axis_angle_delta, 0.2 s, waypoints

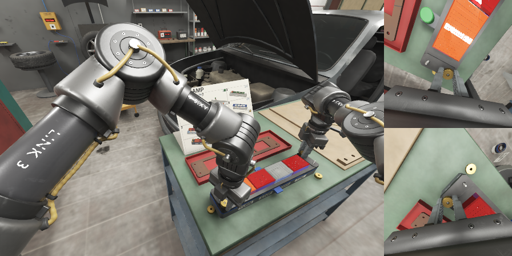R 688 -402 63, 0 0 -100, -100 6 0, 23. L 421 -60 64, 0 0 -100, -67 -74 0, 23. Base. Camera 137 10 556, 80 10 -59, 12 -99 0

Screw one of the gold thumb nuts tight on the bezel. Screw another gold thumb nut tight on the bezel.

right position: 0.0 -0.1 0.0; rotation: 0.00 0.00 -1.00 33.0; gripper: 0.0
left position: -0.1 0.1 0.0; rotation: 0.00 0.00 -1.00 32.0; gripper: 0.0
base: 0.0 0.0 0.0
